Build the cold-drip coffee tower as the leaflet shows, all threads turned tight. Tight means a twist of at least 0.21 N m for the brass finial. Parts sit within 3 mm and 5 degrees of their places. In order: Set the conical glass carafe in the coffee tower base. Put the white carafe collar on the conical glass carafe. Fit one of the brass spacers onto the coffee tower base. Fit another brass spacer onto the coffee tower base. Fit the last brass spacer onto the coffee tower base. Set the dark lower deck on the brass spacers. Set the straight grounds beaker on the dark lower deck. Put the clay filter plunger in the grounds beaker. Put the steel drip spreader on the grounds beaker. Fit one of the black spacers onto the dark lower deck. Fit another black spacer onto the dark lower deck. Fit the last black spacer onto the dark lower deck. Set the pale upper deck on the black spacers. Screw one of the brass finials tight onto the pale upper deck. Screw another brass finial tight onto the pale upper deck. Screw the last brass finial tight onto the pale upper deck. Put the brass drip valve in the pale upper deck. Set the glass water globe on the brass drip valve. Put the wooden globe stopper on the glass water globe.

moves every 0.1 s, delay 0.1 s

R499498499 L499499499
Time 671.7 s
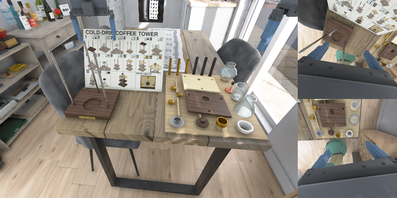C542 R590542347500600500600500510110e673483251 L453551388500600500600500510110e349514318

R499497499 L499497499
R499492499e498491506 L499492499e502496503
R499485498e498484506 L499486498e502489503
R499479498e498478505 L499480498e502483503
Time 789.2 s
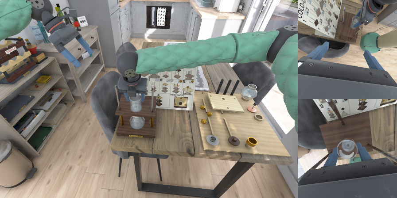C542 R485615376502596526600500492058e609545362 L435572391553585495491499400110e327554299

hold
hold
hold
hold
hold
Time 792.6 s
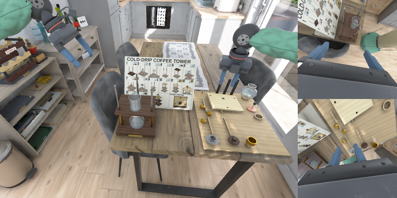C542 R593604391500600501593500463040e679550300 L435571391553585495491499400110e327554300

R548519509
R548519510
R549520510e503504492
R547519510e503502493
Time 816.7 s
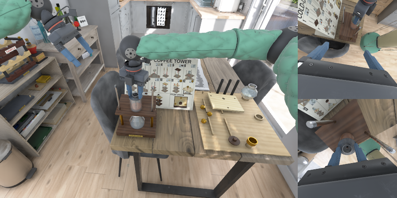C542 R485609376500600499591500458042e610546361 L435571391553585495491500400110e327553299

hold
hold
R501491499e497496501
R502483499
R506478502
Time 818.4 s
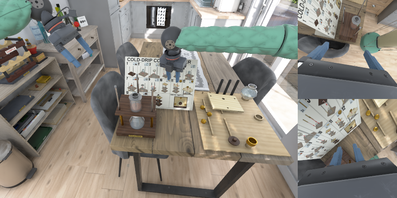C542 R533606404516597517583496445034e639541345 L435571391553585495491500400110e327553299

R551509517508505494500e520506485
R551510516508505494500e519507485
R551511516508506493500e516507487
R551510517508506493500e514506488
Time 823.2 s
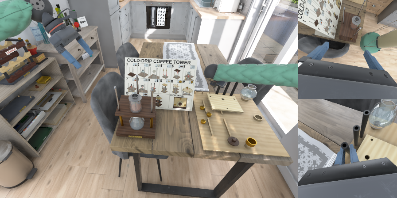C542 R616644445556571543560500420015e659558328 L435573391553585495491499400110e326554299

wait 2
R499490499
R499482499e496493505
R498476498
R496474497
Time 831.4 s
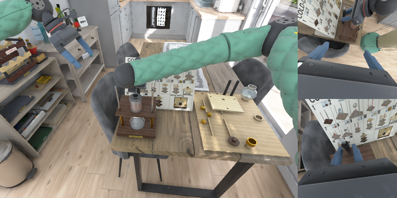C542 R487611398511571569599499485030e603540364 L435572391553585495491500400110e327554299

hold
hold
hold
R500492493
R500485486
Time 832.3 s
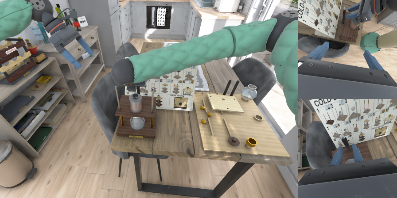C542 R487602390511571570599499485033e604535362 L435573391553585495491500400110e327554299

R547486494e543498482
R553496503e548505478
R554505509500501500500e548509476
R554510511500502500500e548511474
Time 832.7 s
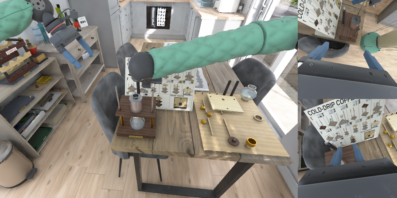C542 R505596387512571570599500483034e622533355 L435573391553585495491500400110e327554299

R551512513500502500500e544513474
R551513514500502500500e544513472
R551514514500502500500e542514471
R552516515500502500500e537516471
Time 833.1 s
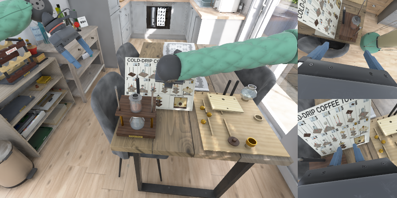C542 R527601393514571569598500481034e642536342 L435572391553585495491500400110e327554299

R552517516e535515470
R551517516501501500500e533516470
R550516516501502500500e530515471
R550516516500502500500e526513472
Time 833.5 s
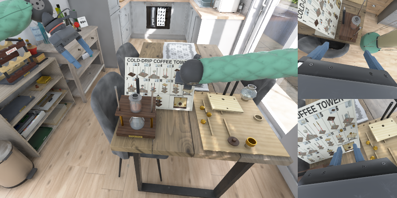C542 R549609400515571569598500479034e659542328 L435573391553585495491500400110e327554299

R548516516500502500500e521511475
R550516518e521511474
R550516518500501500500e519510475
R550515518500502500500e516508478
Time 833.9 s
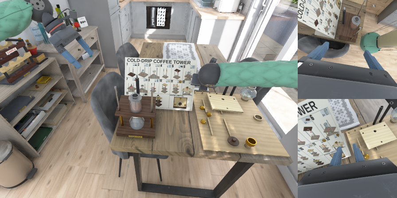C542 R570616408517571569597500476034e670547314 L435573391553585495491499400110e326554299

R548514519e512509482
R548513520e510507484
R548513520500501500500e508506487
R548512522e505506491
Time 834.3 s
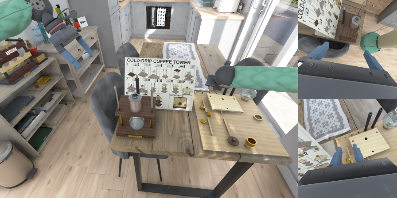C542 R591623417518571568597500474034e677551303 L435573391553585495491499400110e326554299

R546513522501501500500e503506494
R547513523501502500500e501505498
R546511525
R539511523500501500500
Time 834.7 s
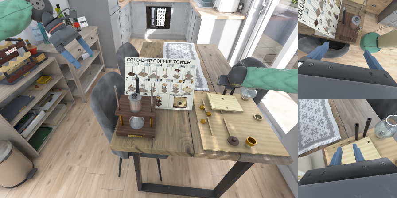C542 R615630429519571568596500472034e681553297 L435572391553585495491499400110e326553299

R527512518
R514508513
R504503506
R500499501
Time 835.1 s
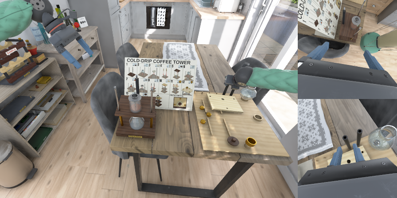C542 R625636436520571568596500472034e680554298 L435573391553585495491499400110e326554299

hold
hold
hold
hold
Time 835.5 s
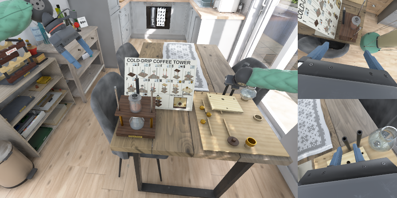C542 R626636437520571568596500471034e680555298 L435573391553585495491499400110e326554299

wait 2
R497497499
hold
R498498499
hold
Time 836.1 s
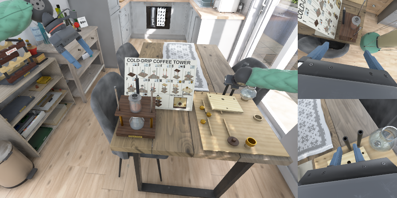C542 R625636437520571568596500471034e680555299 L435573391553585495491499400110e326554299

hold
R499500501
R500502503
R502507507
R503511510e490500517
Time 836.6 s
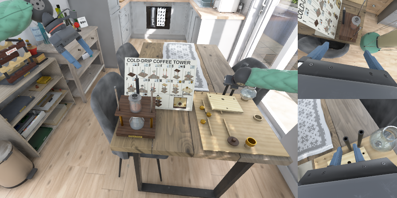C542 R625637438520571568596501472034e679555300 L435573391553585495491499400110e326554299

R503512512
R503510512
R502508508
R501504505
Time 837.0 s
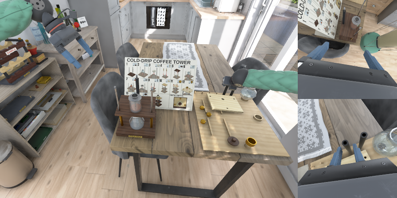C542 R627642443520571568596500471034e677555304 L435572391553585495491499400110e326554299

hold
hold
R500498499500500499476
hold
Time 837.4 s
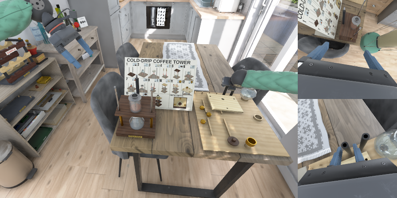C542 R627644444520571568596500471034e676556306 L435572391553585495491500400110e326554299

R499498499
hold
hold
R499498499500500500495
R499498499500500500504
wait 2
R500490499
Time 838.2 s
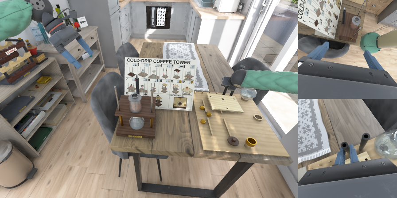C542 R627644444520571568596500471015e676556306 L435572391553585495491499400110e326554299

R499482499
R497476498
R495474496
R488475492e498493503
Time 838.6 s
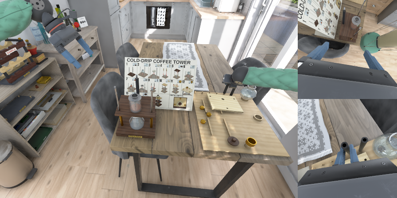C542 R627638444520571568596500471015e677554304 L435572391553585495491499400110e326554299

R481477489e497494505
R470476484501499500500e497493505
R463475480500498500500e497493505
R457473477500498500500e495492508
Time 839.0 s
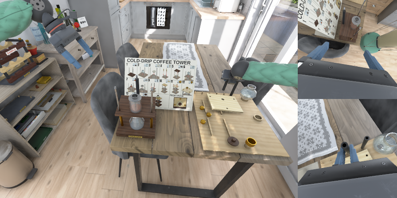C542 R619629440520571568596500472015e678552303 L435573391553585495491499400110e326554299

R456474477500498500500
R455474478500498500500
R454476478500498500500
R453476479500498500500e487489520
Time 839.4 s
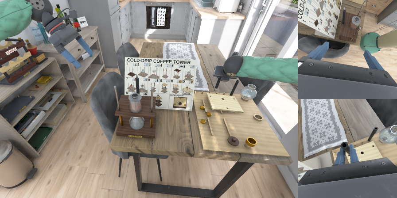C542 R601617430518570569597500475015e677548304 L435572391553585495491499400110e326554299

R452475480500498500500e486488522
R452475480500498500500e485489523
R452477480500497500500e483489524
R452477481500497500500e479488527
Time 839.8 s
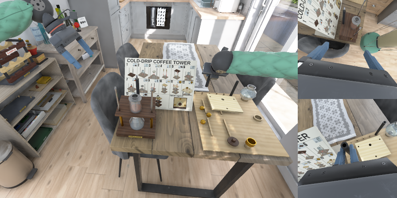C542 R580609422516570569598500478015e673545310 L435573391553585495491499400110e326554299

R451477482500497500500e478488528
R451478482e475487530
R451478482500498500500e472487531
R451478483500497500500e470487531
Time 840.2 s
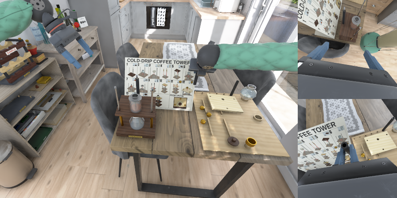C542 R557597413513570570598500482015e662537323 L435572391553585495491499400110e326554299

R452479483500497500500e469485530
R451479481500497500500e465485531
R452479481e465486530
R452480481500498500500e464486529
